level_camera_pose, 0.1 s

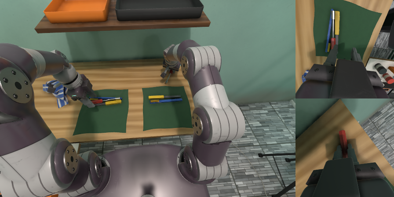R 156 584 612, 19 88 43, 91 0 -41, 21. L -258 499 324, 17 98 0, 6 -1 -100, 44. Base. Head -6 56. Camera 1361, 0 83 56, 100 0 0
R539646403519588543591500459021 L436625331517598500506499400044 B500500500 E500500

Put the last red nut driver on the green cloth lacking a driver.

R539646403519588543591500459011 L436625331517598500506499400045 E501500
